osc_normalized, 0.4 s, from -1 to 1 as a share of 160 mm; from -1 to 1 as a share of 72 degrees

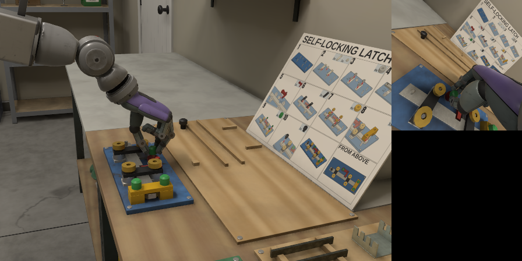R 319 592 44, 0 0 -100, 44 90 0, 11, tips 15 35 122, 24 60 122, 6 60 123, -8 29 64, -17 31 57. Base. Camera 919 89 376, -64 68 -35, 72 69 3

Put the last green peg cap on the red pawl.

[0.000, 0.000, -0.026, 0.000, 0.000, 0.000, 1.00, -0.002, -0.031, 0.010, 0.003, 0.007, 0.002, 0.003, 0.021, 0.008, 0.000, 0.000, 0.000, 0.000, 0.000, 0.000, 0.000, 0.000, 0.000]
